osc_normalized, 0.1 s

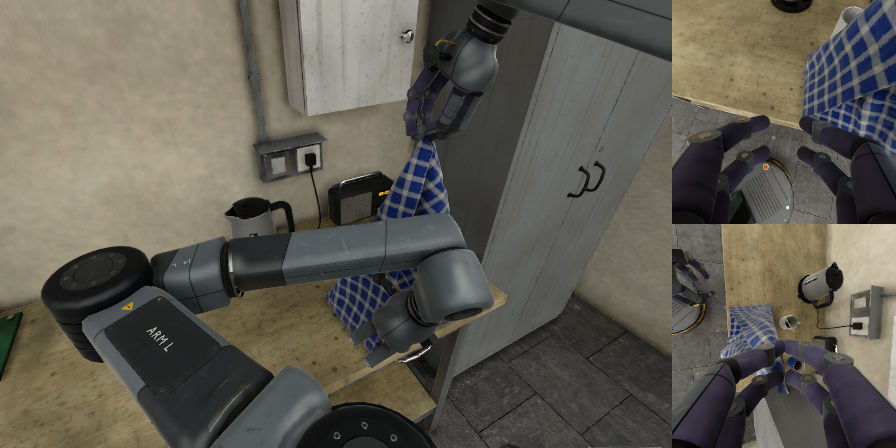R 651 260 530, 15 39 -91, 64 66 39, 0, tips 22 -5 176, 22 7 177, -22 9 177, -22 -10 176. L 412 282 196, 26 40 -88, 84 -54 1, 36, tips 22 28 176, 22 -28 176, -22 -27 176, -22 27 176. Camera 3 223 748, 78 26 -57, 31 -95 -2

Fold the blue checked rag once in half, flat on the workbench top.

[0.012, -0.016, 0.132, 0.031, -0.043, 0.000, 1.00, 0.000, 0.000, 0.000, 0.000, 0.000, 0.000, 0.000, 0.000, 0.000, 0.000, 0.000, 0.000, 0.022, -0.062, -0.048, 0.038, -0.024, -0.020, 0.53, 0.000, 0.000, 0.000, 0.000, 0.000, 0.000, 0.000, 0.000, 0.000, 0.000, 0.000, 0.000]
